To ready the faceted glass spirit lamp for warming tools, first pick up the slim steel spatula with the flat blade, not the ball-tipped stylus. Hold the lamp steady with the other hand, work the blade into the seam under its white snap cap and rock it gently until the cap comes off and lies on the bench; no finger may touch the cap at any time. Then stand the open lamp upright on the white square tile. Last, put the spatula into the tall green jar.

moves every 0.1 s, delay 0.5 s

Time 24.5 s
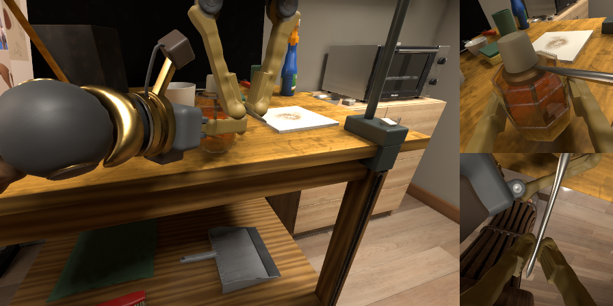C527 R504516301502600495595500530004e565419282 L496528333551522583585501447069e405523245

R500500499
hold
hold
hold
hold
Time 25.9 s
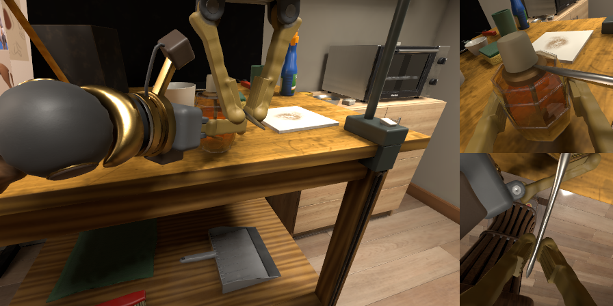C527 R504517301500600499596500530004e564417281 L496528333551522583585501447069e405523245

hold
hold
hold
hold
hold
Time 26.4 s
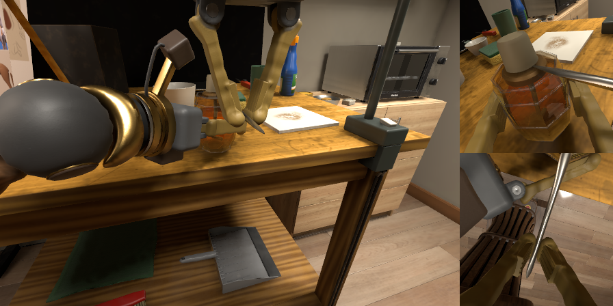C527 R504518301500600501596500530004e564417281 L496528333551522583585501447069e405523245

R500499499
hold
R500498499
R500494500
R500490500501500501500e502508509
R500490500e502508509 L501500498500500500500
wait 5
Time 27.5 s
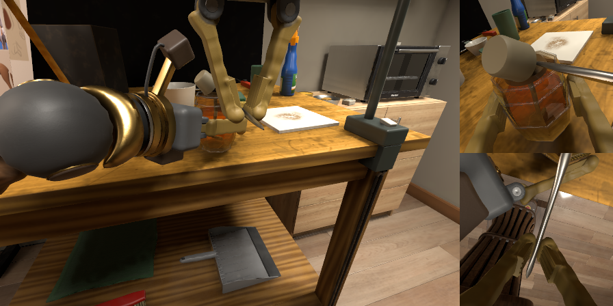C527 R503516301500600501596500529004e564417280 L496528333551522583585500447069e405523245

hold
hold
hold
hold
R506498493500497499500
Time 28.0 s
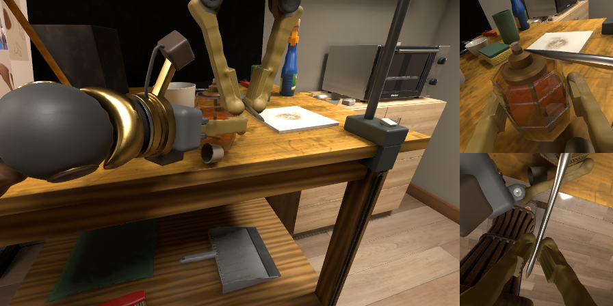C527 R503515302499600502596500530004e566417280 L496528333551522583585501448069e405523245

R513497486498495499500
R522496476497491498500
R529497469494487498500 L501498499
R533503465492483496500e523513511 L501491498
R534511467490479495500 L501483499
R530523478489477493500 L506476503500501500500
R523532490490476493500 L512477508500502500500
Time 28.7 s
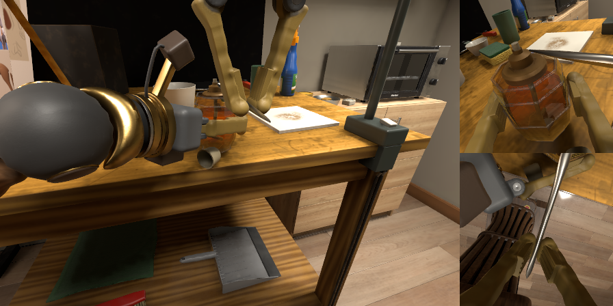C527 R505515300500600501595500532004e567416280 L496528333551522583585501447069e405523245

R514535503492479493500 L523482518500503500500
R506532511494483495500 L532490527500504500500
R497523514497489497500 L539495533500505500500
R492514513e483524521 L542497535501506500500
R490507510 L542497536501506501500
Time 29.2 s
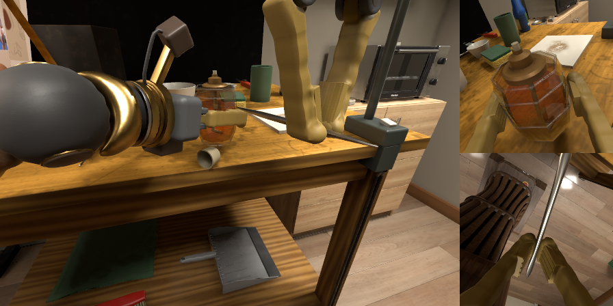C527 R518518288506599491584500555004e577419281 L496524334551522583585500447069e405520247

R491503507 L543498535500506501500
L543498535500506500500
L543500534500506500500
L542501532500506500500
L540503528499506501500
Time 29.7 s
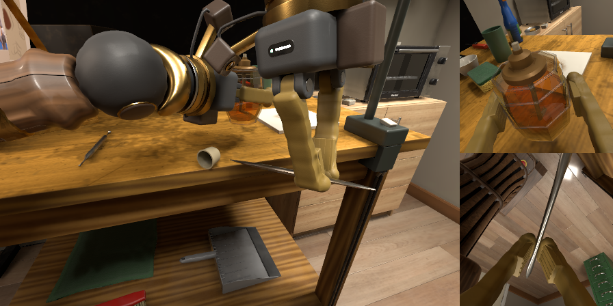C527 R520530292516597485569500572004e570427290 L509520345556522580582500442069e416514258

L531507521500505501500
L520510513500503500500
R500500498 L509514504
L503515497
L501514493
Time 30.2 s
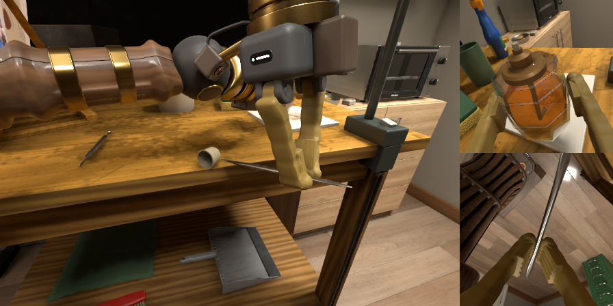C527 R518531294516598485569500572004e569429291 L527520362563523574576500435069e436503269

L501510491
L500506491
L500504491
hold
R500499499
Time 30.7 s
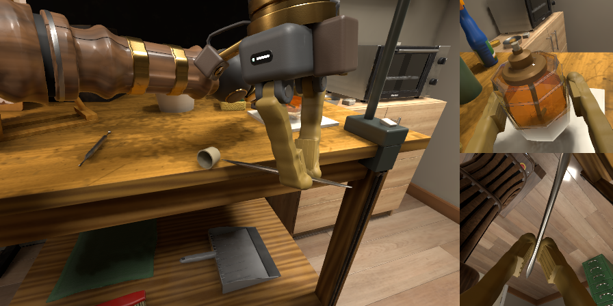C527 R518531294516598485569500572004e569429291 L536524370567523571573500432069e451497272

hold
hold
hold
L500502492500500500500
hold
hold
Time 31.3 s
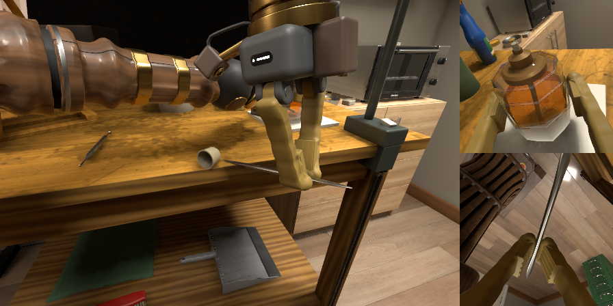C527 R518531294516598485569500572004e569429291 L536526370567522571573500432069e452499271

hold
L501502492499500500531
hold
hold
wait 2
L500502490
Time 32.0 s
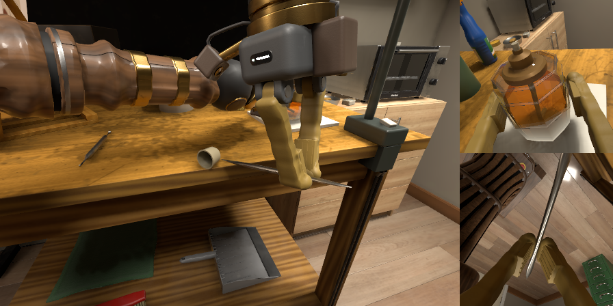C527 R518531294516598485569500572004e569429291 L536526370567522571573501432069e451499271

L498503488499500501500
L492502482
L485500476
R499499499 L478496470
R498500499 L473492468
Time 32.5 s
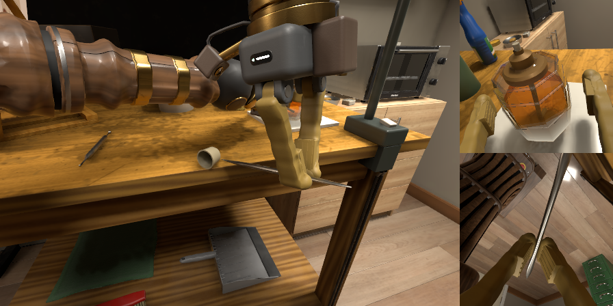C527 R518531294516598485569500572004e569429291 L536526370567522571573500432100e452499271

R497500500 L469483467500500500500
R496500501 L465476466
R494500501 L460473466
R492500501500501500500 L456474466500500500500
R491500501500502500500 L450480466500499500500
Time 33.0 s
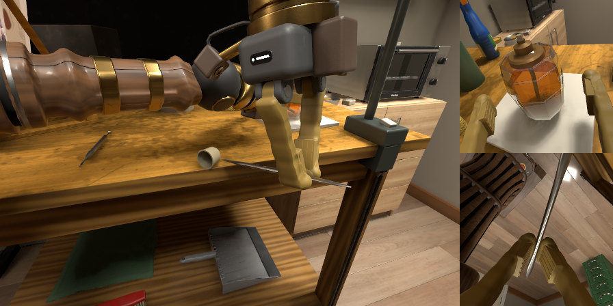C527 R518531294516598485569500572004e569429291 L530525364566523572573501432100e442503270

R490499502500503500500 L445486466500497500500
R490499502501503500500 L441490467500496500500
R489499502501503500500 L439492467500496500500
R489499502500503501500 L439493468500497500500
R489499502500503501500 L438493468500496500500
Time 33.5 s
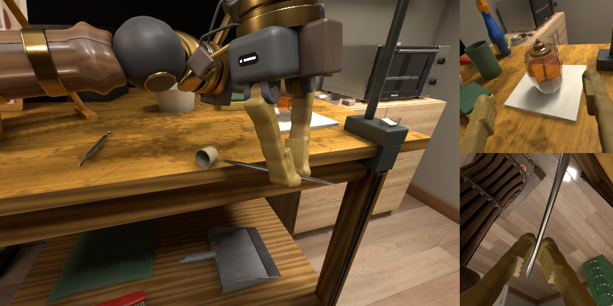C527 R515531295516598485569500572004e567430292 L513515350565523572574501433100e419503265

R490499503 L438493468500496500500
R490500503501502500500 L440493468500496500500
R490500503500502500500 L447493472500497500500
R490500503500502500500 L458495478
R491499503500502500500 L474496486500499500500
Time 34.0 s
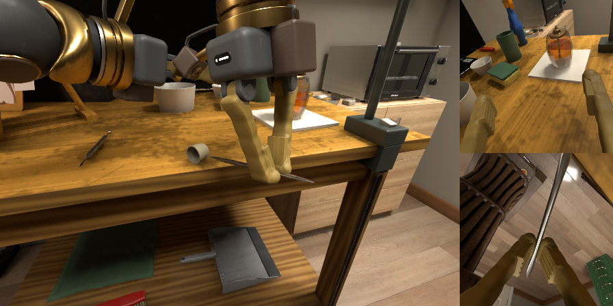C527 R511531297515598484573500569004e563430293 L487511337561523576578501437100e396502251

R491499504501502500500 L488498492
R491499503501502500500
R490499503500502500500
R491499503500502500500
R493499502
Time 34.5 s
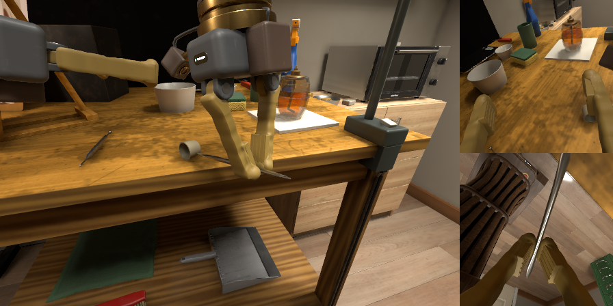C527 R506531299515598483575500567004e559431293 L465509326557523579581501441100e378496231

R495499502500501501500
R496499501500501501500
hold
hold
hold
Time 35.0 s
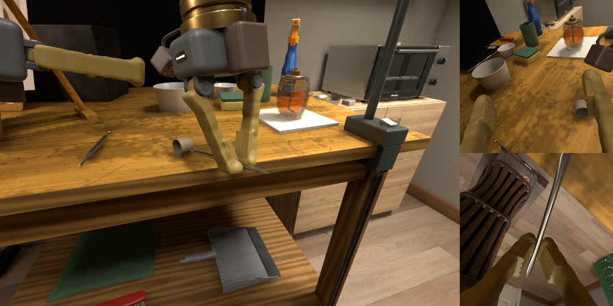C527 R502531301514598483577500564004e556432294 L463508325557522579581501441100e376495228

hold
R498496496500503499500 L497499496
R496492494498505498500e493511506 L492498494
R493488492497507497500e491511506 L484495490
R491487492496508497500 L479494487
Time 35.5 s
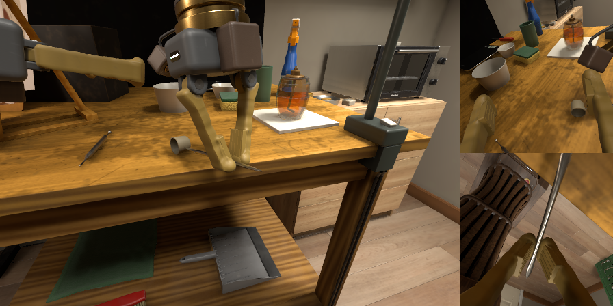C527 R501531302514598483577500563004e555433294 L463508325557523579581501441100e376495228

R490486494496509498500 L476493486
R488486495496510498500 L475493485
R488488497497509498500 L479493487
R488492498497508498500 L484495490
R489496500498506499500 L492497493500500499500
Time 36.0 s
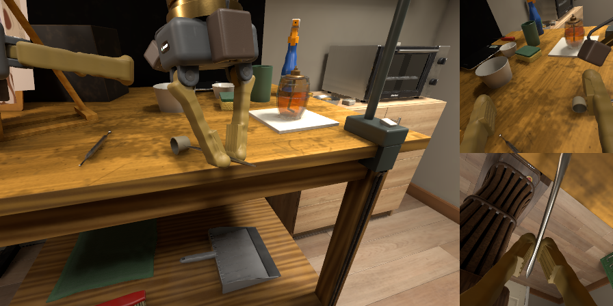C527 R499529300515597480581500559004e554433294 L459507323557523579581501441100e375493225

R490498502499505499500
R493501501499504500500
R496502500500502500500
hold
R500501498
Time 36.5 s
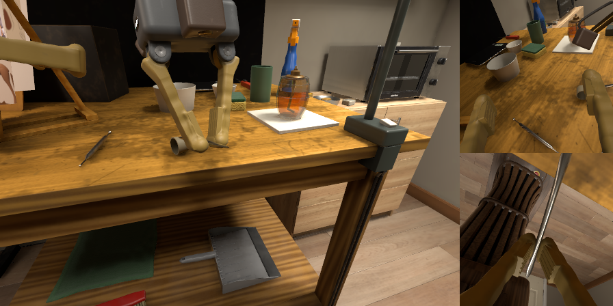C527 R494524299515595473588500548004e551433294 L449505319557522579581501441100e370487215

R499501496
R497501495
R495502493
R494502493
R494504492
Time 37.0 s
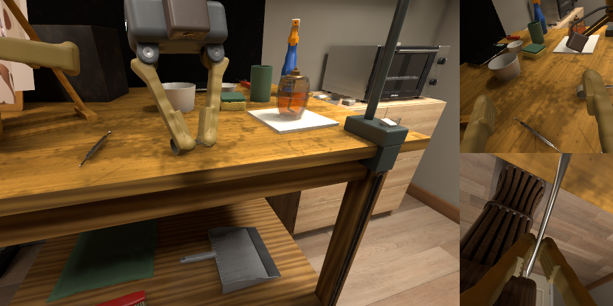C527 R492525300514595472590500544004e548434294 L449504318557522579581500441100e370486214

R494504493
R494506492
R493506492
R492506490
R491503489
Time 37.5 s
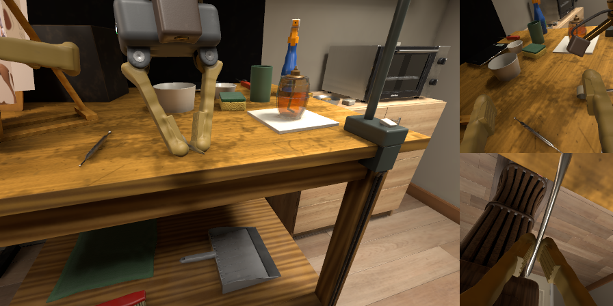C527 R490526298514595472589500545004e547434294 L449505318557522579581500441100e370486214

R493495489
R496487490e496507503
R499480490
R500479491
R500484493
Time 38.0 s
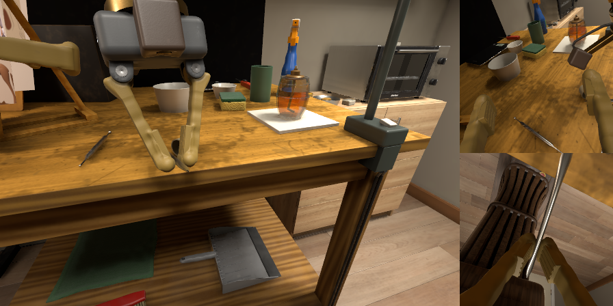C527 R487528296514595472590500545004e543435293 L449505318557522579581500441100e370486214

hold
hold
hold
R507499503500497500500
R515500508500493500500
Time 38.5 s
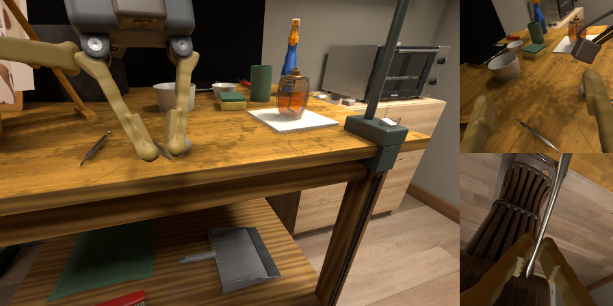C527 R485522292514595472590500545004e543433292 L449504318557522579581500441100e370486214

R523501514500489500500
R528501517500487500500
R527502517500487499500
R524504515500489499500
R517506511500493499500
R510507506e500518511
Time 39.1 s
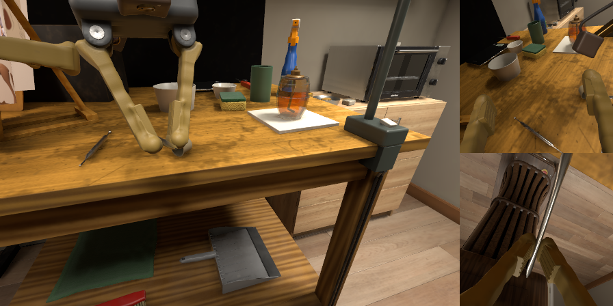C527 R487521293515595472588500547004e545432292 L449504318557522579581500441100e370486214

R504505502
hold
hold
hold
R501500500
